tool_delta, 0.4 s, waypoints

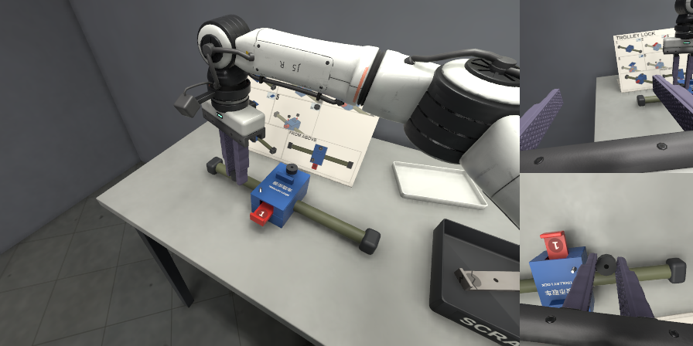R -51 350 373, -1 100 1, -66 -1 75, 27. L -430 196 253, 54 7 84, 84 -3 -54, 128. Base. Camera 1252, 0 68 73, 100 0 0

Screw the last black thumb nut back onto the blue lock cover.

R488482477501501402494 B500500500
